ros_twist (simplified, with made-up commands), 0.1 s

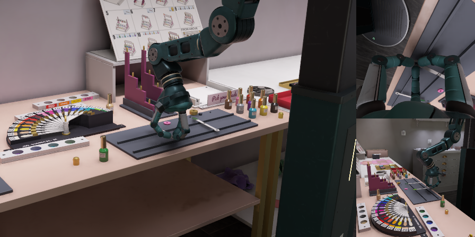R 336 -7 30, 0 0 -100, 96 -29 0, 10, tips 0 -13 136, 13 7 136, -11 7 137. Base. Camera -497 1040 564, 58 -74 -33, -78 -63 4

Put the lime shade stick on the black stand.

twist: {linear: {x: 0.015, y: 0.083, z: 0.045}, angular: {x: 0.00, y: -0.01, z: -0.67}}
gripper: {position: 0.000}
thumb: {thumb_x: 0.000, thumb_y: 0.000, thumb_z: 0.000}
index: {index_x: 0.000, index_y: 0.000, index_z: 0.000}
middle: {middle_x: 0.000, middle_y: 0.000, middle_z: 0.000}
cmd_vel: {linear: {x: 0.000, y: 0.000}, angular: {z: 0.00}}
